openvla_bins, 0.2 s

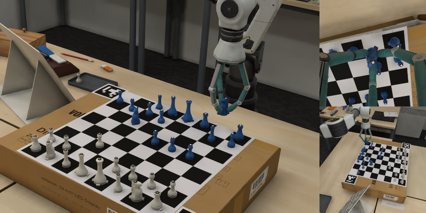R 180 2 1383, -4 89 46, 21 46 -86, 19, tips 0 -16 199, 13 8 199, -13 8 199. Base. Camera 815, 4 -89 -46

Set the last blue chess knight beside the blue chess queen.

125 128 128 128 128 128 5 128 128 128 128 128 128 128 128 128 128 128 128
